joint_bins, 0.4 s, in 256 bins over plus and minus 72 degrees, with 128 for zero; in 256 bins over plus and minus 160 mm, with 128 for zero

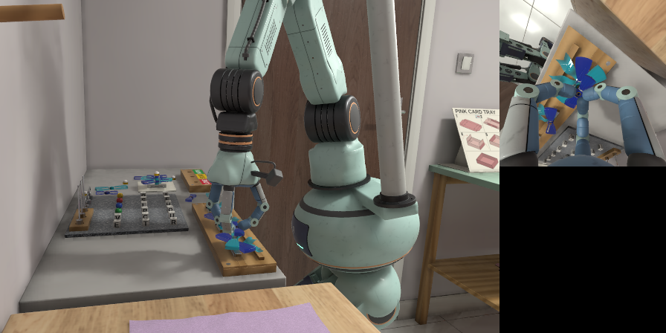R joints -50 19 118 -14 37 49, 253 323 58, 1 0 -100, 98 20 1, 8, tips 0 -19 132, 7 4 133, -7 4 132. Torso joints 177. Base. Camera 333 1022 314, -15 -97 -19, -99 14 4

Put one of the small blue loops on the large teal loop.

128 130 128 127 126 129 10 128 128 128 128 128 128 128 128 128 128 128 128 128
